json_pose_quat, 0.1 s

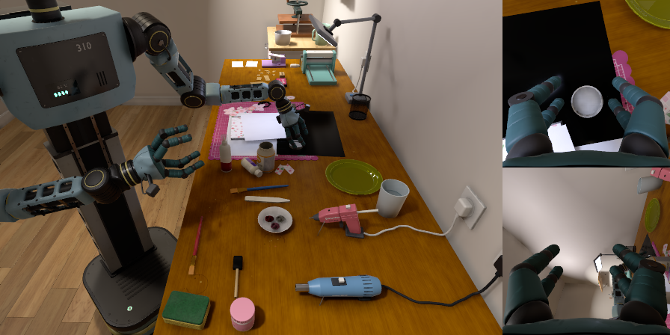R 404 120 297, 38 89 24, -4 28 -96, 73, tips 19 -45 131, 19 45 131, -19 45 131, -19 -45 131. L 325 668 41, 41 25 -88, 51 -86 0, 71, tips 19 44 131, 19 -43 131, -19 -43 131, -19 43 131. Camera 949 -197 711, -57 54 -61, 69 72 -1
{"right": {"position": [0.404, 0.120, 0.297], "rotation": [0.782, -0.593, 0.164, -0.101], "gripper": 0.073, "thumb": [0.019, -0.045, 0.131], "index": [0.019, 0.045, 0.131], "middle": [-0.019, 0.045, 0.131], "ring": [-0.019, -0.045, 0.131]}, "left": {"position": [0.325, 0.668, 0.041], "rotation": [0.066, -0.934, -0.256, -0.240], "gripper": 0.071, "thumb": [0.019, 0.044, 0.131], "index": [0.019, -0.043, 0.131], "middle": [-0.019, -0.043, 0.131], "ring": [-0.019, 0.043, 0.131]}}

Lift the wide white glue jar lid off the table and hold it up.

{"right": {"gripper": 0.074}, "left": {"position": [0.328, 0.667, 0.027], "rotation": [0.067, -0.934, -0.257, -0.240], "gripper": 0.072, "thumb": [0.019, 0.045, 0.131], "index": [0.019, -0.044, 0.131], "middle": [-0.019, -0.044, 0.131], "ring": [-0.019, 0.044, 0.131]}}
